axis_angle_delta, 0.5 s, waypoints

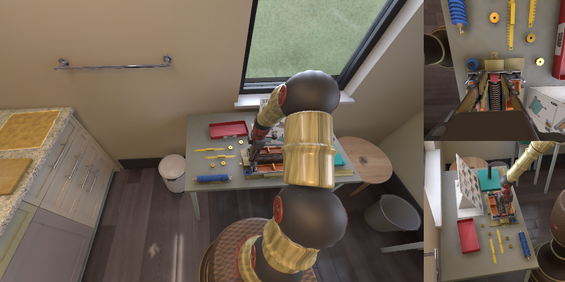R 511 -197 99, 0 0 -100, 98 -20 0, 34. Base. Camera 49 168 951, 58 -16 -80, -27 -96 0

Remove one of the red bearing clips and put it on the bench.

position: -0.1 0.0 -1.1; rotation: -0.65 0.30 -0.70 0.4
base: 0.0 0.0 0.0
